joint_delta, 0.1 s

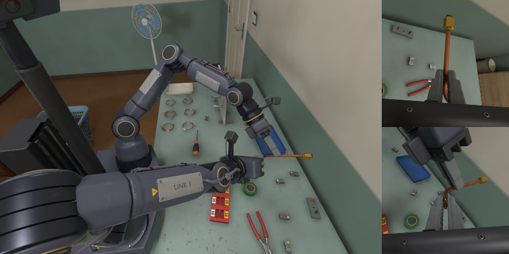R joints 14 9 26 121 -75 -7 -167, 515 -92 338, 74 50 -46, 67 -59 45, 7. L joints 9 45 50 85 -40 33 -140, 588 -60 321, 42 -64 -65, -23 -76 61, 7. Torso joints 545. Base. Camera 301 -457 835, 4 74 -67, 99 -10 -6

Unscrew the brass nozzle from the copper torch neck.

R517500517499451504550515 L500498500501500499501493
